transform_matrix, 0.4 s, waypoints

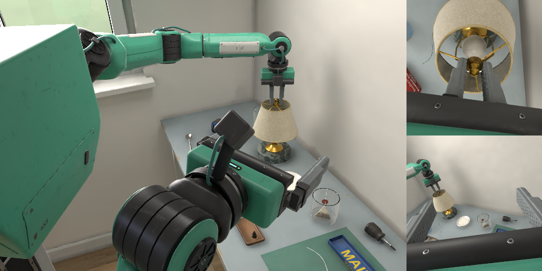R 495 -31 534, 49 86 -12, 86 -50 -10, 110. L 526 713 236, 0 -1 -100, 100 2 0, 21. Base. Camera 475 -404 786, -17 83 -53, 98 16 -8
right matrix: 0.145 0.859 0.491 0.495 0.057 -0.502 0.863 -0.031 0.988 -0.097 -0.122 0.534; gripper: 0.110
left matrix: -0.025 1.000 0.000 0.526 1.000 0.025 -0.009 0.713 -0.009 0.000 -1.000 0.236; gripper: 0.021
base: 0.000 0.000 0.000

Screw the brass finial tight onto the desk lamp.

right matrix: 0.144 0.859 0.491 0.495 0.056 -0.502 0.863 -0.032 0.988 -0.097 -0.121 0.533
left matrix: -0.020 1.000 0.000 0.526 1.000 0.020 -0.009 0.712 -0.009 0.000 -1.000 0.237; gripper: 0.007
base: -0.001 0.000 0.000
